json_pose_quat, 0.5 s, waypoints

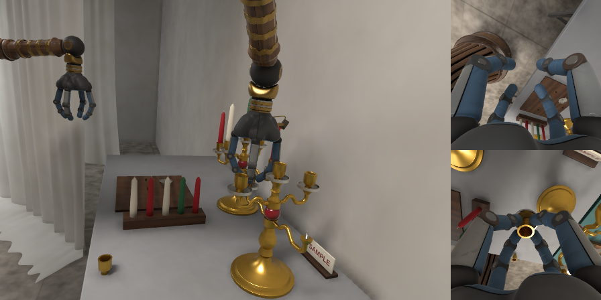R 674 -477 225, 0 1 -100, -78 -63 -1, 28, tips 0 -24 179, 24 0 179, 0 24 178, -23 0 179. L 471 360 259, 0 0 -100, 66 75 0, 59, tips 0 40 179, 39 0 179, 0 -39 179, -39 0 179. Camera 93 -936 468, 69 68 -24, 71 -69 11
{"right": {"position": [0.674, -0.477, 0.225], "rotation": [0.005, -0.903, 0.430, 0.002], "gripper": 0.028, "thumb": [0.000, -0.024, 0.179], "index": [0.024, 0.000, 0.179], "middle": [0.000, 0.024, 0.178], "ring": [-0.023, 0.000, 0.179]}, "left": {"position": [0.471, 0.360, 0.259], "rotation": [0.002, 0.352, 0.936, -0.001], "gripper": 0.059, "thumb": [0.000, 0.040, 0.179], "index": [0.039, 0.000, 0.179], "middle": [0.000, -0.039, 0.179], "ring": [-0.039, 0.000, 0.179]}}

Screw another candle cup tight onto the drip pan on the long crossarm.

{"right": {"position": [0.674, -0.479, 0.224], "rotation": [0.004, -0.999, 0.044, -0.001], "gripper": 0.036, "thumb": [0.000, -0.027, 0.178], "index": [0.028, 0.000, 0.178], "middle": [0.000, 0.027, 0.178], "ring": [-0.027, 0.000, 0.179]}, "left": {"position": [0.471, 0.359, 0.259], "thumb": [0.000, 0.041, 0.179]}}
